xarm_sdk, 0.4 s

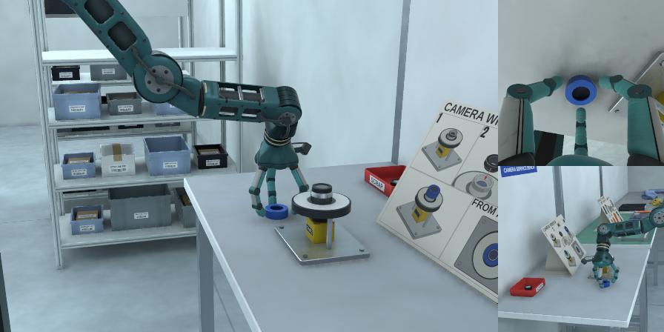R 531 97 22, 0 -8 -100, 0 -100 8, 67, tips 0 -42 153, 36 21 152, -37 21 152. Base. Camera 264 -1088 481, 16 94 -29, 99 -17 0
arm.set_servo_cartesian([530.5, 96.5, 22.5, 175.3, 0.1, 0.0])
arm.set_gripper_position(384)
arm.move_thumb(0.0, -41.6, 152.7)
arm.move_index(35.6, 20.5, 152.4)
arm.move_middle(-36.8, 21.2, 152.3)
base.move(0.0, 0.0, 0.0)

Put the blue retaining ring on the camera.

arm.set_servo_cartesian([530.4, 96.6, 18.7, 175.4, 0.0, 0.1])
arm.set_gripper_position(364)
arm.move_thumb(0.0, -38.6, 152.6)
arm.move_index(33.6, 19.5, 152.4)
arm.move_middle(-34.8, 20.2, 152.3)
